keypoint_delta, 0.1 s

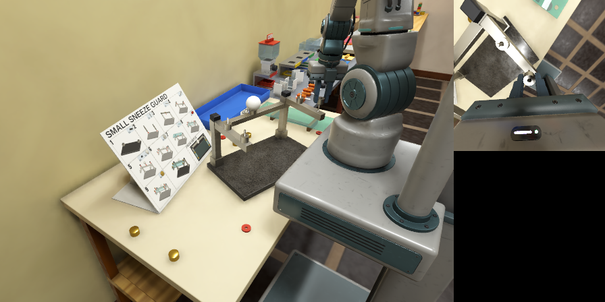R 305 383 867, -2 100 4, 100 2 0, 23. Base. Camera 630, -1 56 83, 100 2 0

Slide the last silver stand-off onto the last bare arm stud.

R500516500523501500477500500 B500500500
